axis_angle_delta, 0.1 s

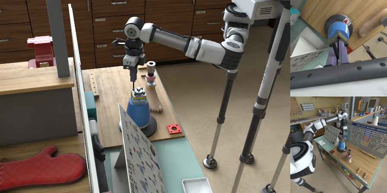R 755 171 1067, 0 -1 -100, -52 -86 1, 4. Base. Camera 989 1282 1865, -20 -76 -62, -97 23 3

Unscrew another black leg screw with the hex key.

position: 0.0 0.0 0.0; rotation: 0.00 -0.02 -1.00 31.5; gripper: 0.0
base: 0.0 0.0 0.0
